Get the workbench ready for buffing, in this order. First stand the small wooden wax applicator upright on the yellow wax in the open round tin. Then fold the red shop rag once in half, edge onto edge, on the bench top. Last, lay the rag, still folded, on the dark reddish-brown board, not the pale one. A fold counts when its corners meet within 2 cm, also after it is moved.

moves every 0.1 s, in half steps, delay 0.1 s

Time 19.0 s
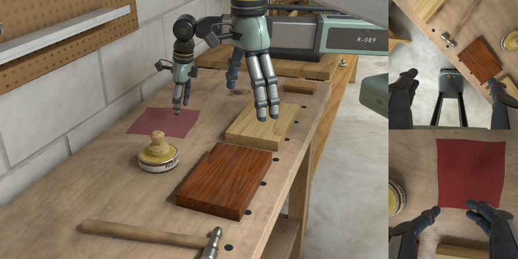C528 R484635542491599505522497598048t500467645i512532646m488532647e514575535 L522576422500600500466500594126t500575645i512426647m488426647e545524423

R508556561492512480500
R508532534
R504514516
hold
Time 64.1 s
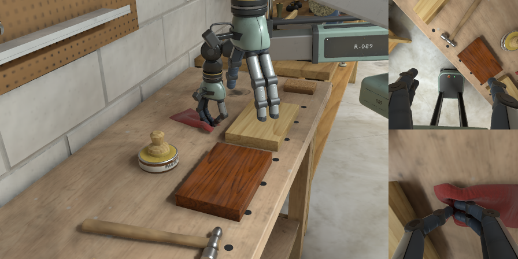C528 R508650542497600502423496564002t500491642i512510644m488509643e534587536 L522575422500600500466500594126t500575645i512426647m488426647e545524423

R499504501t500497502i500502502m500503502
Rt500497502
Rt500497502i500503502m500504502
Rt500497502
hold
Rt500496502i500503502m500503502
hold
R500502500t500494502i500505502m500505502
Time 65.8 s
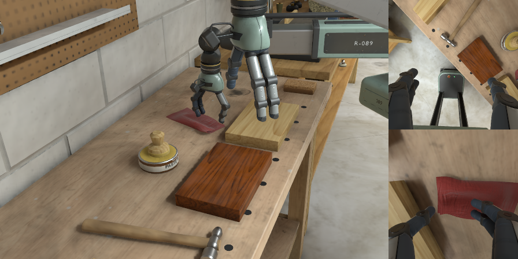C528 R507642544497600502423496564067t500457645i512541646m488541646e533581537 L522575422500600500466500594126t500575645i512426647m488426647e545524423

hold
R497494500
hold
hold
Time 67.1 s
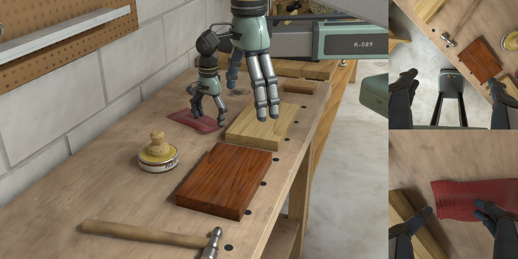C528 R506648543499600502432498573077t500452645i512547647m488547646e531585537 L522576422500600500466500594126t500575645i512426647m488426647e545524423

R501510499
hold
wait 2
R500500500
R500502500
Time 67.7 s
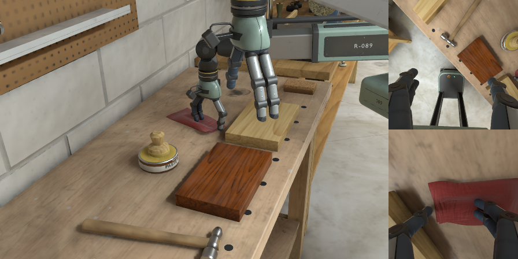C528 R506649543499600502432498573077t500452645i512547647m488547646e531587537 L522576422500600500466500594126t500575645i512426647m488426647e545524423

hold
R501502499
R501502499
hold
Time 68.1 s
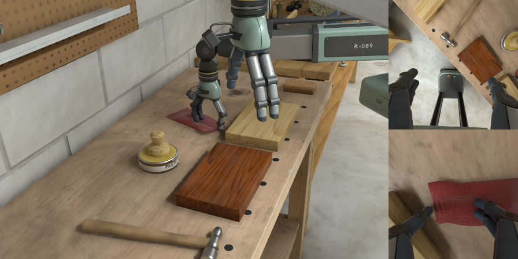C528 R506650543498600502432498573078t500452645i512547647m488547646e531587537 L522575422500600500466500594126t500575645i512426647m488426647e545524423

hold
R500502500t500511500i500489500m500489500
R499502501t500513500i500488500m500488500
R496502504500500500500t500512500i500488500m500488500
R497502506t500511500i500488500m500488500
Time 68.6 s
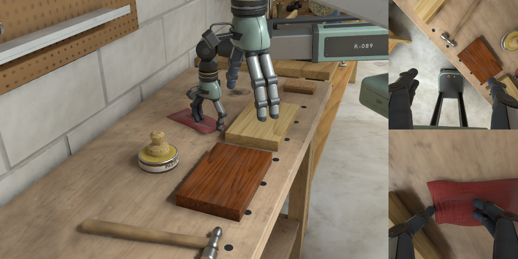C528 R505650543498600502432497573062t500461645i512540647m488540646e531587537 L522575422500600500466500594126t500575645i512426647m488426647e545524423

R497502506t500503500i500497500m500497500
R497502506t500509498i500493499m500493499
R494502506t500515497i500488498m500488499
R494502506t500516496i500488498m500488498
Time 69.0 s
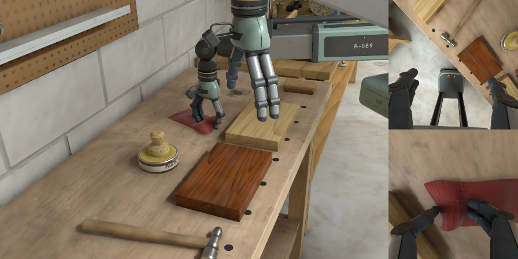C528 R505650544498600502432497573047t500469645i512533646m488533646e530587538 L522576422500600500466500594126t500575645i512426647m488426647e545524423

R494502506t500513497i500488498m500488498
R496502504500500500500t500507499i500492499m500492499
R496500504t500501501i500496500m500496500
R497500506t500498502i500499501m500499501
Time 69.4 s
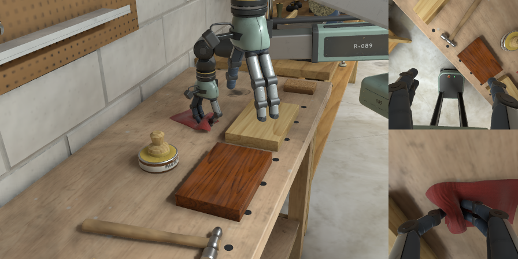C528 R503650545498600502432497573020t500483642i512520644m488521644e529587538 L522576422500600500466500594126t500575645i512426647m488426647e545524423

R497500506
R496502504501500501500t500498502m500501502
R497502503t500498502i500502502m500502502
hold
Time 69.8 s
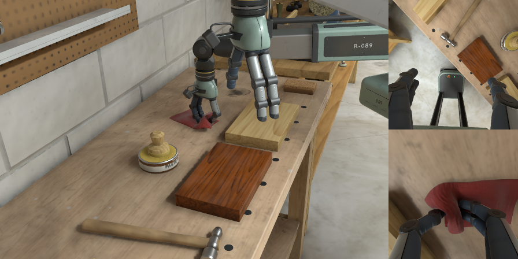C528 R503650546498600503432497573021t500481644i512519645m488519645e529587539 L522575422500600500466500594126t500575645i512426647m488426647e545524423

hold
Rm500502501
R500504500
hold
Rt500502500i500499500m500499501
R497502503t500507498i500495499m500496499
R496502504t500512496i500491498m500491498
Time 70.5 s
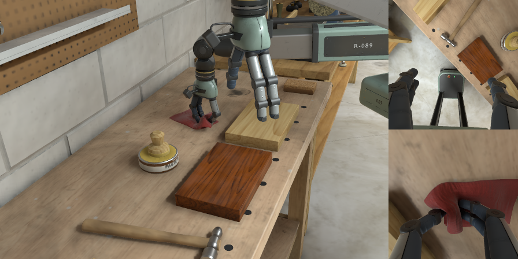C528 R503650546497600503432496573019t500482644i512519646m488518646e529587539 L522575422500600500466500594126t500575645i512426647m488426647e545524423

R494502506t500513495i500490497m500490497
R496502504t500510496i500491497
R496502504t500509497i500492498m500493498
R497500503
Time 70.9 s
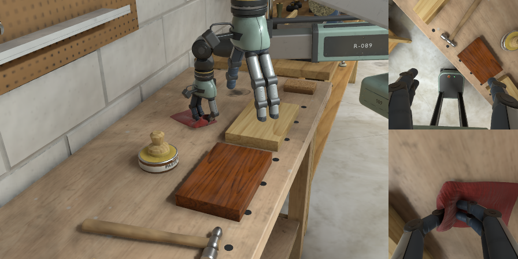C528 R502650547497600503432496573005t500490642i512512644m488511644e528587540 L522575422500600500466500594126t500575645i512426647m488426647e545524423

Rt500508497m500495499
R499502501i500494498m500495499
Rt500509497
Ri500494498m500495499
Ri500494498
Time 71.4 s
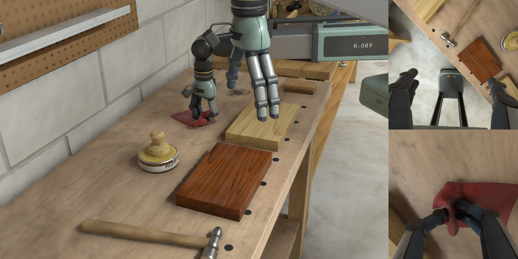C528 R502650547497600503432496573004t500490643i512511644m488510644e528587540 L522575422500600500466500594126t500575645i512426647m488426647e545524423

Rt500510496i500493498m500494499
hold
Rm500494498
Ri500493498
R499498499m500494498
R499486499t500511495
R500474497
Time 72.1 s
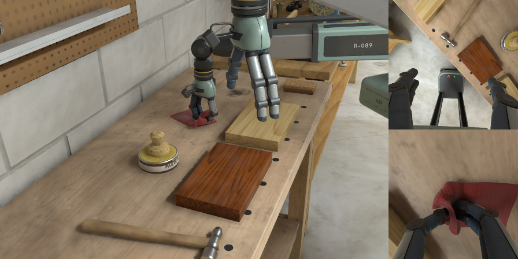C528 R502649547497600503432496573001t500491643i512510645m488509644e528587540 L522576422500600500466500594126t500575645i512426647m488426647e545524423

R500464492i500493498m500494498
R502460484t500508497i500493498m500494498
R502460479
R502468479
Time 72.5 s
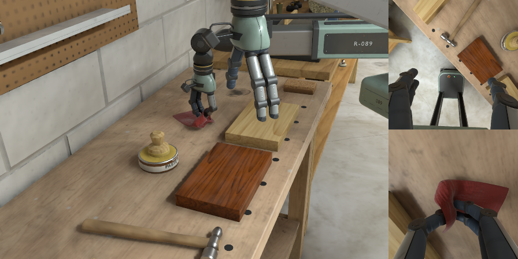C528 R502643545497600503432496573000t500494642i512508645m488507644e528582538 L522575422500600500466500594126t500575645i512426647m488426647e545524423

R503480486t500508496m500493498
R502490493i500492497
Rt500509496
hold
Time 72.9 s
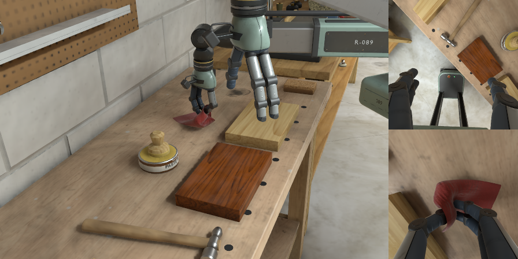C528 R502641544497600503432496573000t500494643i512508645m488507645e528580537 L522575422500600500466500594126t500575645i512426647m488426647e545524423

hold
R500490489499502499500m500493497
R499480479499504499500i500491497
R498468469499506499500
R498464466499506499500
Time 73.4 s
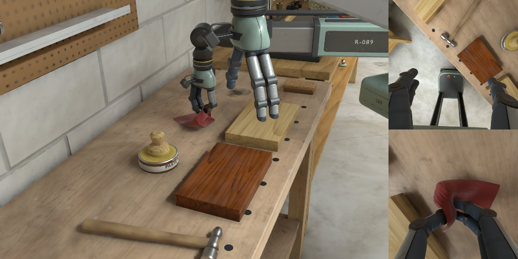C528 R502639542498600502433497574000t500494643i512508645m488507645e527578535 L522576422500600500466500594126t500575645i512426647m488426647e545524423

R499464467499506499500
R498470472499506499500t500510495m500492497
R501480480499504499500
hold
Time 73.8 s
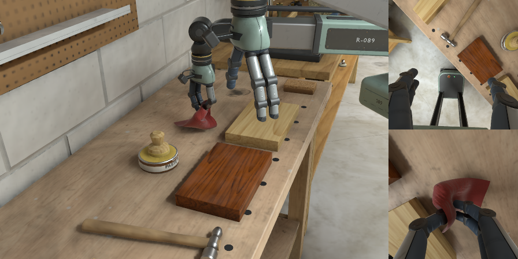C528 R501634536499600502435498576000t500494643i512508646m488507645e527573531 L522576422500600500466500594126t500575645i512426647m488426647e545524423

Ri500491496
hold
R500498500
R500496497
R500494483
R500490465500502500500
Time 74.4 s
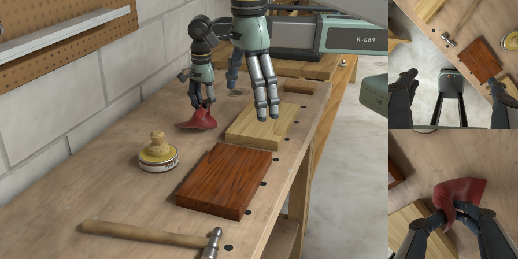C528 R501633535499600501436499577000t500494643i512508646m488507645e526573530 L522576422500600500466500594126t500575645i512426647m488426647e545524423

R500486448500504500500
R502484438500506500500
R505484435500506500500
R507484435
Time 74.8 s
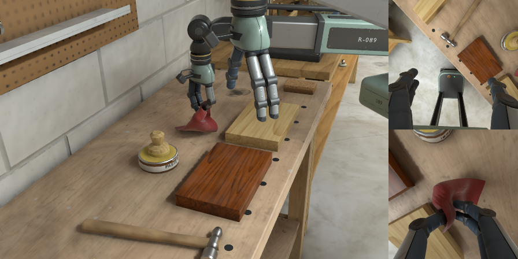C528 R501631527499600501438499578000t500494643i512508646m488507645e527571522 L522576422500600500466500594126t500575645i512426647m488426647e545524423

R512486437500504500500
R514488437500504500500
R516490441500506500500
R514490448
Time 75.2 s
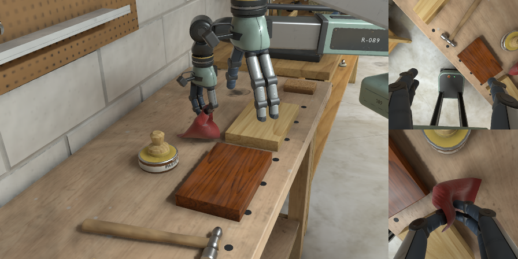C528 R503629516499600502440498580000t500494643i512508646m488507645e529570513 L522576422500600500466500594126t500575645i512426647m488426647e545524423

R511492468
R506496483
hold
hold
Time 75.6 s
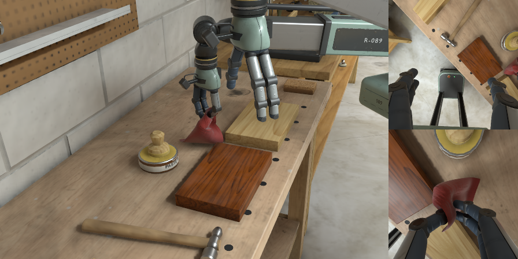C528 R505628510499600502441498581000t500494643i512508646m488507645e530569510 L522576422500600500466500594126t500575645i512426647m488426647e545524423

hold
R507490485506504503500 L505498476500496500500
R515482469514508509500 L510498447500490500500
R525474448521514513500 L515498408500484500500
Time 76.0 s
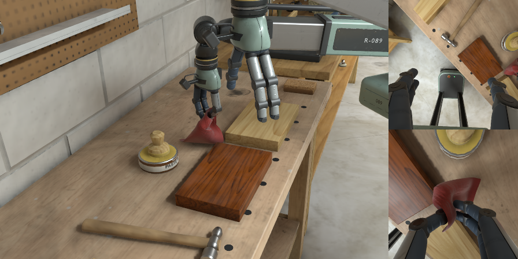C528 R505627508498600504442495582000t500494643i512508646m488507645e532568506 L523576419500600500464500593126t500575645i512426647m488426647e546524421

R531474434526518516500 L520498382500478500500
R536480425529522516500 L525498369500476500500
R539486422529526516500 L529498365500474500500
R540492420528526515500 L535498365500474500500
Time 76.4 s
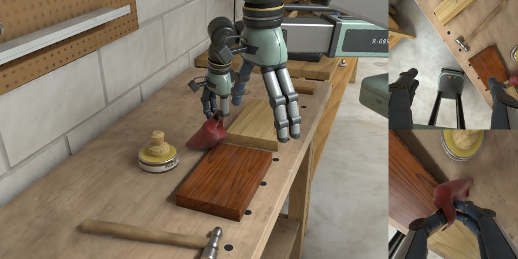C528 R511624497490597522454476586000t500494643i512508646m488507645e541567489 L526576398500600500452500587126t500575645i512426647m488426647e549524402

R539496419529526514500 L540498365500474500500
R538498418528526512500 L545498367500476500500
R535500417528526509500 L544498372499476501500
R532500417527524508500 L540498394497480500500
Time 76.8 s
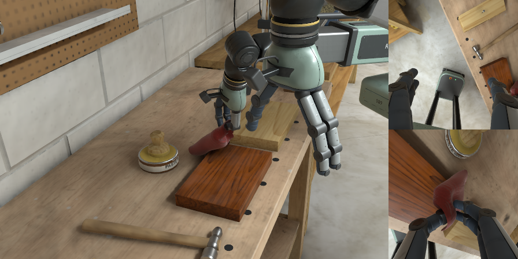C528 R517623483487591540471458586000t500494643i512508646m488507645e548570468 L533575374500600501439499579126t500575645i512426647m488426647e555524382

R530502419527524508500 L530498419499484499500
R527502427524520508500 L518498452
R523502440520516506500 L508498479500496500500
R515500464513510502500
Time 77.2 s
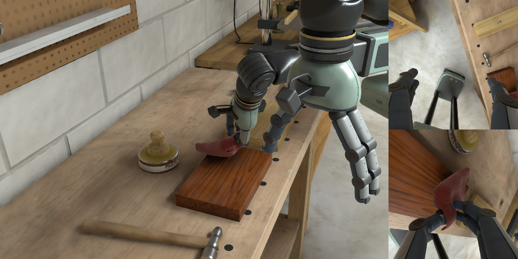C528 R522624470489583554483445582000t500494643i512508646m488507645e550574450 L537575363500600501433500575126t500575645i512426647m488426647e558524373

hold
hold
L501498501
hold
R500498500
